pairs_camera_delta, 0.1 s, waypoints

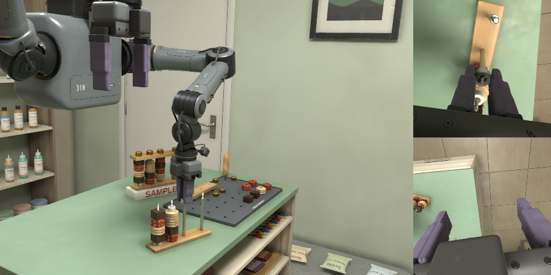R -141 -94 669, -4 98 20, -43 17 -89, 94. L -66 184 1208, -4 98 21, 64 18 -74, 21. Base. Camera 563, 4 -98 -20

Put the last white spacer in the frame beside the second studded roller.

R: position x=+0 y=+0 z=+0 | L: position x=-2 y=+55 z=+11 rotation rx=-0.2 ry=+0.5 rz=+0.0 grip=-21 | base forward=+1 left=+0 turn_left=+0.0
